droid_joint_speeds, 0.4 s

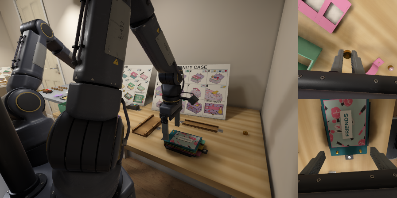R joints -39 33 -47 117 6 38 82, 395 -213 54, 0 0 -100, -100 -1 0, 100. L joints 13 31 -18 90 -11 51 10, 459 423 53, 0 0 -100, 51 -86 0, 17. Torso joints 466. Base. Camera -58 -430 369, 77 54 -33, 55 -83 -7

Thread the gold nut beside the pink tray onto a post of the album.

[0.54, -0.06, 0.13, -0.47, -0.13, 0.32, -0.73, 0.09, -0.60, -0.10, -0.12, 0.29, -0.04, -0.03, 1.00, 0.91, 0.000, 0.000, 0.000, 0.000]
